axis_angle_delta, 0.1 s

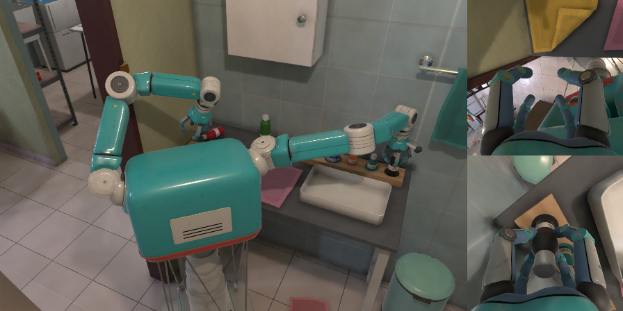R 61 -833 89, -2 -2 -100, 51 86 -3, 32, tips 0 -26 122, 25 0 122, 0 20 122, -20 0 122. L 268 -57 275, 34 30 -89, 1 -95 -31, 56, tips 0 34 123, 35 0 123, 0 -35 123, -35 0 123. Base. Camera -925 95 1020, 78 -20 -59, -27 -96 -3

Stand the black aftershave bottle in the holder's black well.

right position: 0.0 0.1 -1.0; rotation: 0.12 -0.63 0.77 0.1; gripper: 1.8; thumb: 0.0 1.8 -0.8; index: -2.6 0.2 -1.3; middle: -0.1 -2.1 -1.1; ring: 2.2 0.2 -1.1
left position: 0.0 0.0 0.0; gripper: 5.6; thumb: 0.0 0.0 0.0; index: 0.0 0.0 0.0; middle: 0.0 0.0 0.0; ring: 0.0 0.0 0.0
base: 0.0 0.0 0.0
